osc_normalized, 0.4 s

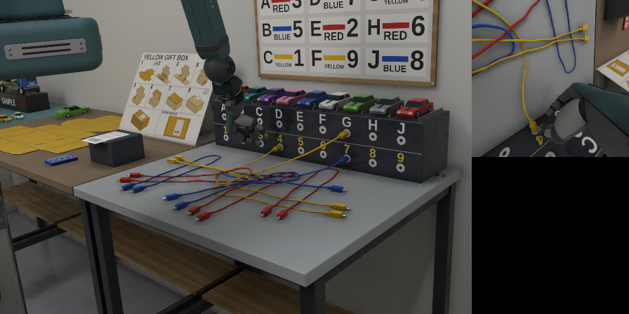R 601 267 62, 75 -25 -62, -25 76 -61, 12, tips 15 28 124, 15 66 126, 7 44 70. Base. Camera -28 -909 407, 41 87 -28, 89 -44 -7

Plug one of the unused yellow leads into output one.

[-0.210, 0.056, 0.118, 0.387, 0.141, -0.578, 0.76, 0.000, 0.000, 0.000, 0.000, 0.000, 0.000, -0.006, 0.000, 0.004, 0.000, 0.000, 0.000]
